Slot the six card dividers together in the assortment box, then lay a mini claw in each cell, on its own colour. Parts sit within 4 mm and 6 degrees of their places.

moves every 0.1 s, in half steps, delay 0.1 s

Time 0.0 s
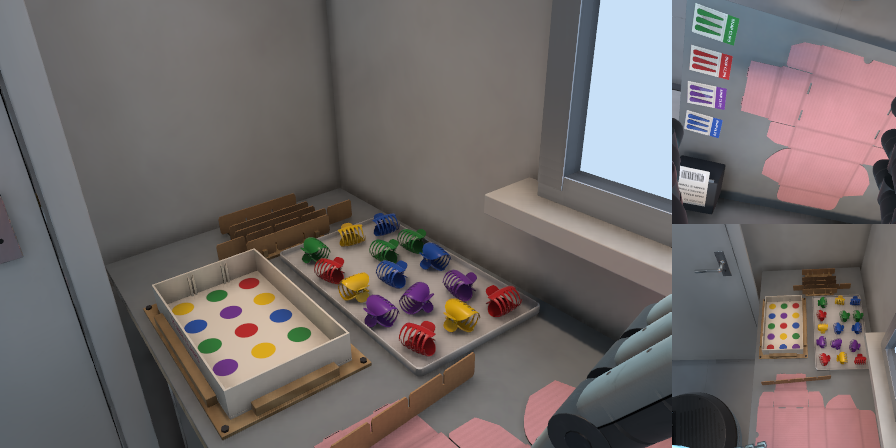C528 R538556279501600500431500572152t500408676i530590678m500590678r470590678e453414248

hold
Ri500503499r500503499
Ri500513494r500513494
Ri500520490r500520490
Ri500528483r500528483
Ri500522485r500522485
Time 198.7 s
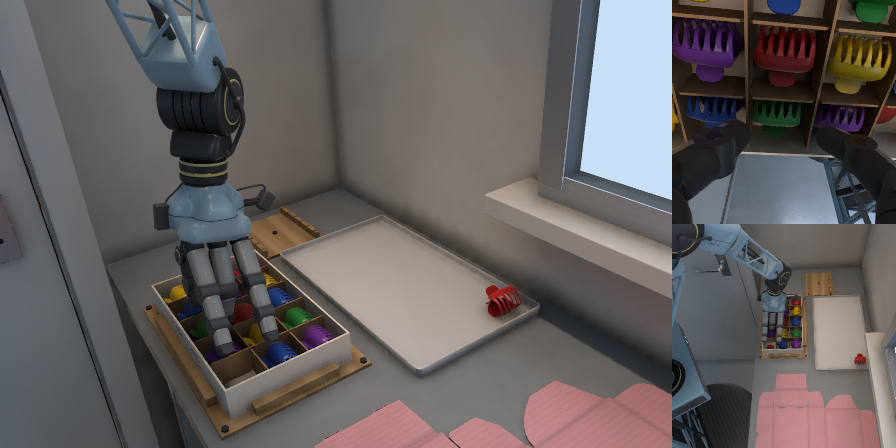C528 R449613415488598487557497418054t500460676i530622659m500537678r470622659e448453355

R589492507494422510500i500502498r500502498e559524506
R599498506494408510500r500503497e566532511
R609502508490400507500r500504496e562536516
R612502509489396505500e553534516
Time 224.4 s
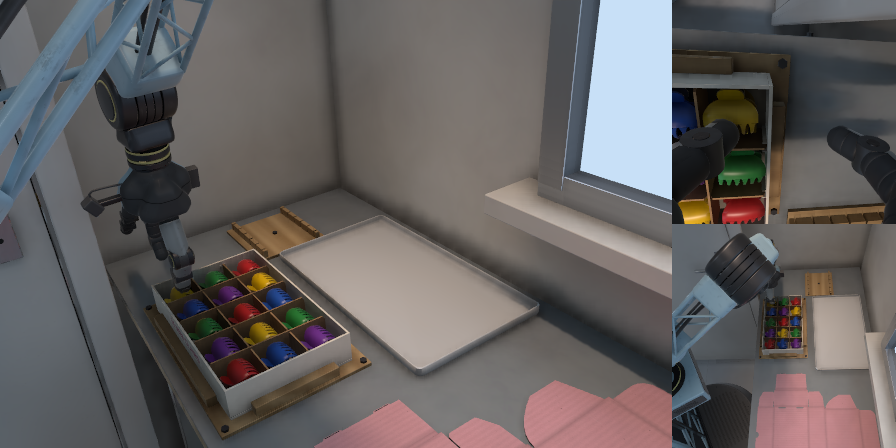C528 R427615448493599511447487584069t500452675i530622659m500545678r470624657e483477363

R500498500t500500501
R500492500
R504480498
R511470495500500500500
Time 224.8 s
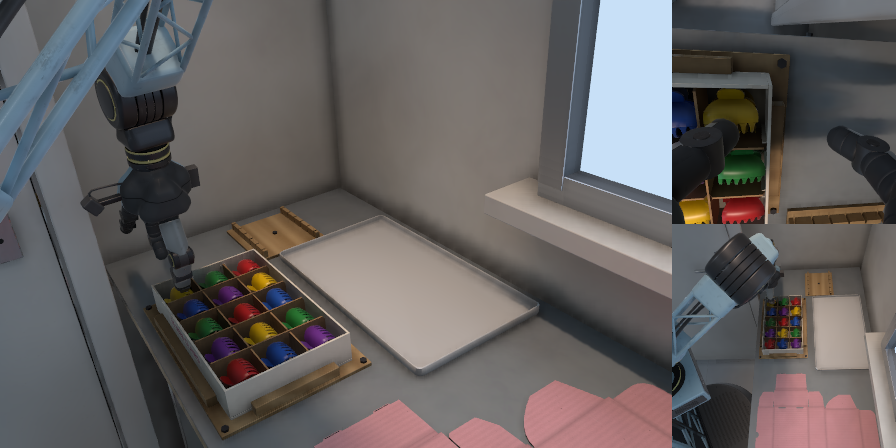C528 R427615448492599511447486584070t500452676i530622659m500545678r470624657e483477362

R541462479496500497500e516484456
R575458462493500495500e527482437
R604458450491502496500e535480422
R617462443490502494500t500500499e533480418
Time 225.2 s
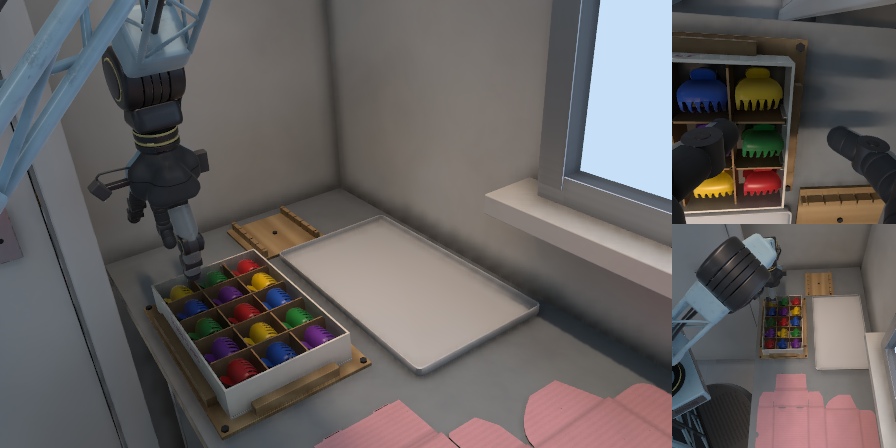C528 R435607444494599509447489584070t500452676i530622659m500545678r470624657e486473354

R622464440490500494500e529482420
R617466443488500495500e523484426
R588474458491500496500e514490448
R554486475493500495500e506494472
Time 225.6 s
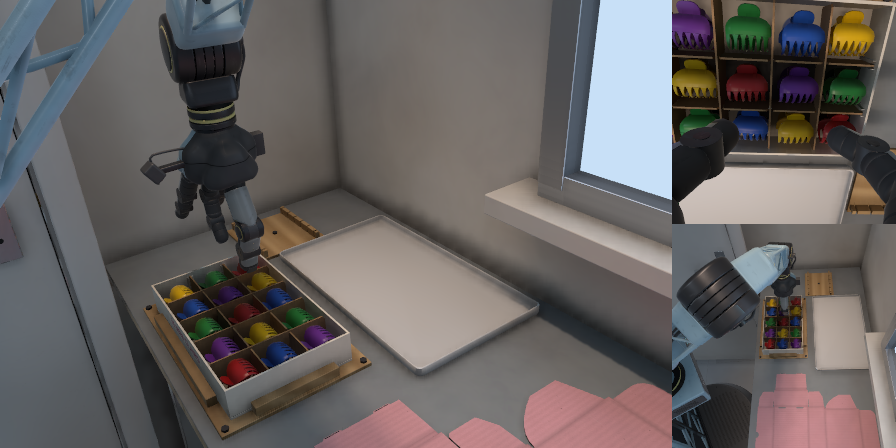C528 R460599432498600503447496585069t500452676i530622659m500545678r470624657e492469336

R523494488
R507498496
R502500499
hold
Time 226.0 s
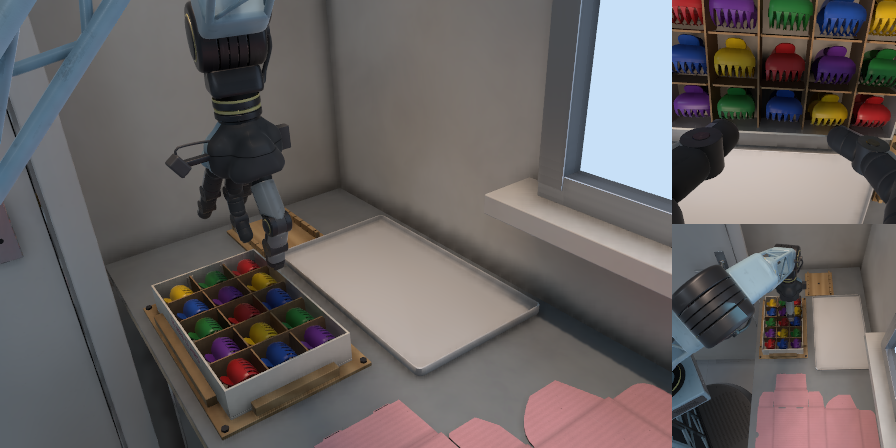C528 R467598428500600500447500585069t500452675i530622659m500545678r470624657e493468332

R498500501
R493500508501500502500
R482500518
R465500538504500503500
R447500558506500504500
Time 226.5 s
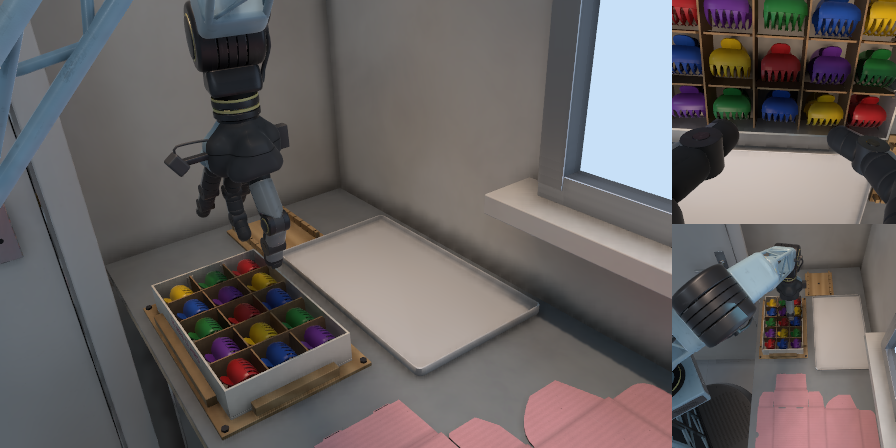C528 R465598430499600500447499585070t500452675i530622659m500545678r470624657e493469334

R437500570509500504500e491518554
R435504571509500504500e493522557
R435518571509500504500e492528564
R435538571509500504500e490534572
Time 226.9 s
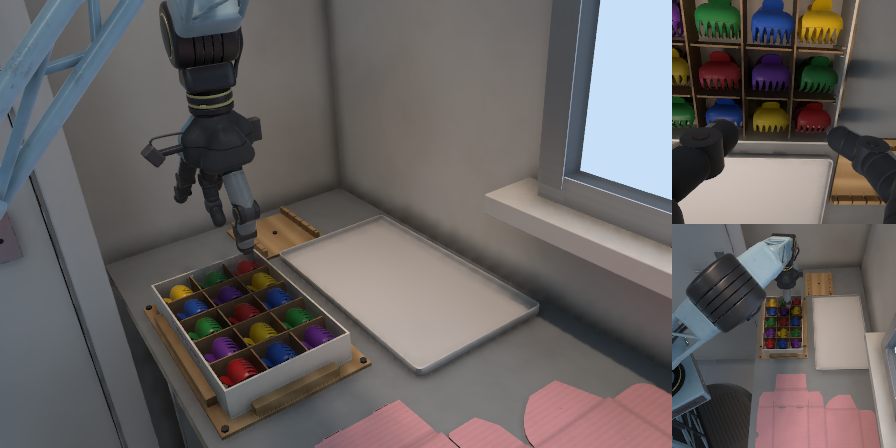C528 R453598443497600505447494585070t500452675i530622659m500545678r470624657e491472345

R436558568507500505500e490544577
R445568559507500505500e490546574
R462558540506500504500e493534553
R480538519505500502500e497520529
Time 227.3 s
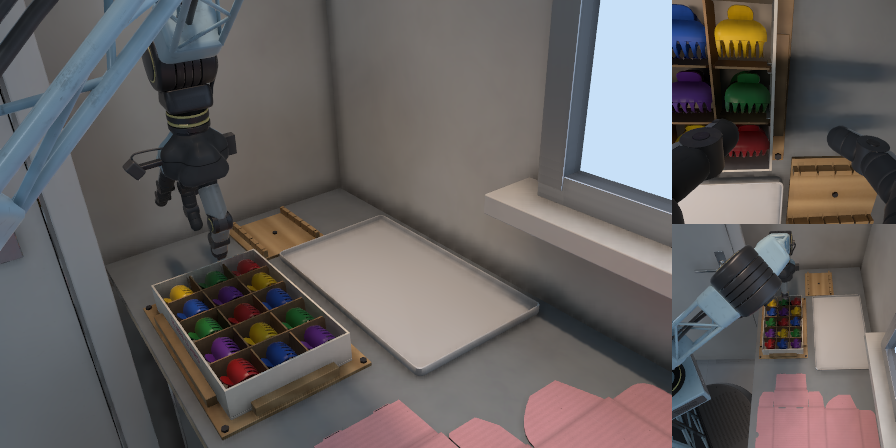C528 R440608457493599509448488584070t500452675i530622659m500545678r470624657e489481361

R494520505
R501510502
R502506499
R503504496
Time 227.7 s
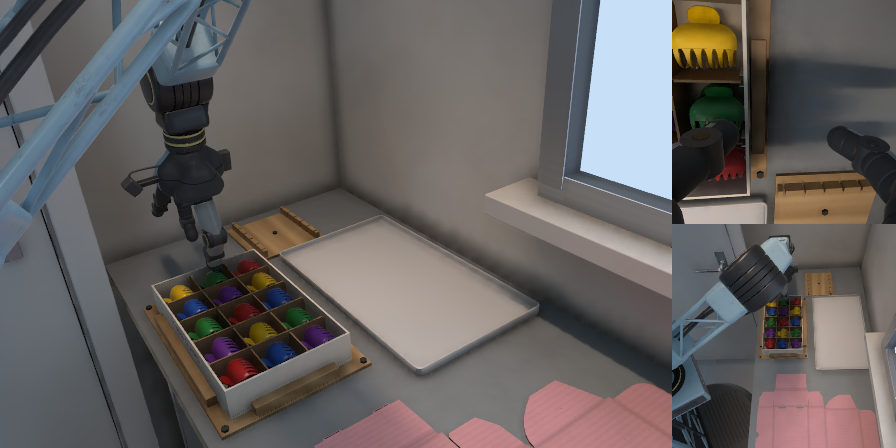C528 R437614460493599511448486584070t500452675i530622659m500545678r470624657e488484365

R503506496
R501506497
R502504495
R501502493t500500501
